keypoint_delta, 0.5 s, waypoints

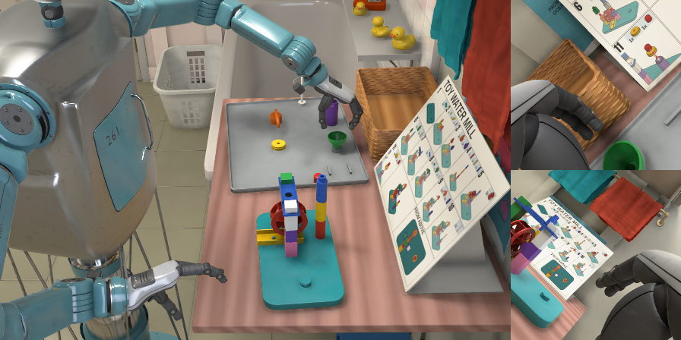R -138 832 755, 64 74 19, 71 -67 21, 96, tips 15 -12 123, 21 106 124, 4 106 125. L 186 840 1343, 0 100 0, -100 0 4, 57, tips 15 -11 125, 21 -82 125, 4 -83 125. Base. Camera 930, -2 59 81, 100 4 0

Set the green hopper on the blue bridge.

R500500500t500500500i500500500m500500500 L500535500496500500505500499t500500500i500500500m500500500 B500500500
